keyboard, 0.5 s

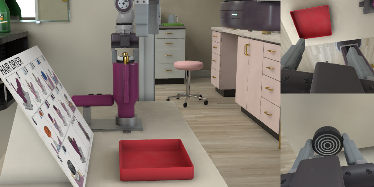R -54 203 1462, 1 100 -1, -100 1 -4, 63. L 18 50 1018, -1 100 0, 28 0 96, 94. Base. Camera 361, 0 20 98, 100 0 0

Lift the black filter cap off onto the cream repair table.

R> a2 f88 w38 e20 x10
